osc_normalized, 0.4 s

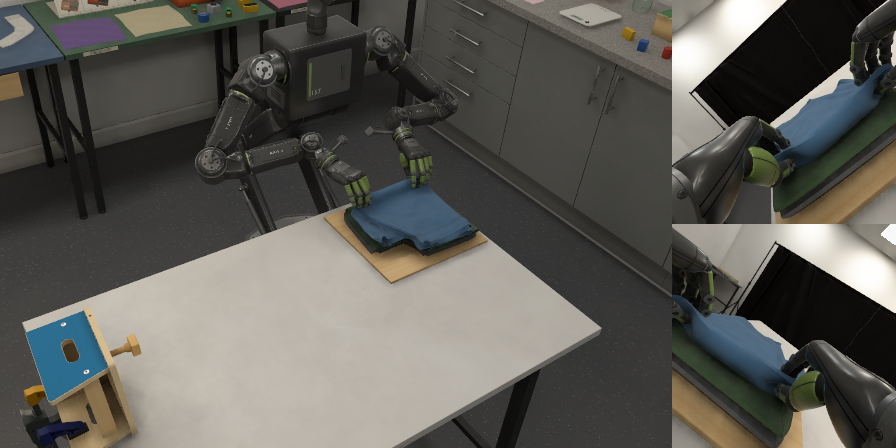R 464 -112 73, 53 15 -83, 82 16 55, 3, tips 17 41 123, 19 60 126, 4 58 126, -13 53 122, -28 54 109. L 462 76 70, 52 -14 -84, -83 17 -53, 3, tips 20 -41 123, 25 -60 127, 3 -58 126, -13 -53 122, -27 -53 109. Base. Camera 1794 -1176 1315, -64 46 -62, 56 83 5

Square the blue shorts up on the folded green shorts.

[-0.012, -0.001, -0.018, -0.002, 0.017, 0.000, 1.00, 0.000, 0.000, 0.000, 0.000, 0.000, 0.000, 0.000, 0.000, 0.000, 0.000, 0.000, 0.000, 0.000, 0.000, 0.000, -0.013, -0.002, -0.017, -0.005, 0.014, 0.001, 1.00, 0.000, 0.000, 0.000, -0.002, -0.001, 0.006, 0.000, 0.000, 0.000, 0.000, 0.000, 0.000, 0.000, 0.000, 0.000, 0.000, 0.000, 0.000]
